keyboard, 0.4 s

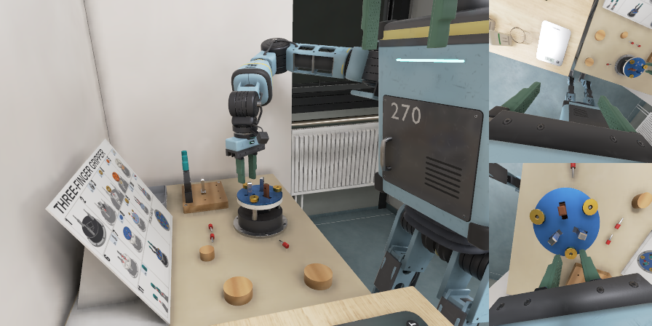R -6 341 851, 0 100 0, -70 0 -71, 34. L 205 -7 450, 0 100 0, -29 0 96, 110. Base. Camera 473, -1 33 94, 100 4 0

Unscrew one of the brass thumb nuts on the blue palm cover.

R> f19 s1 x18
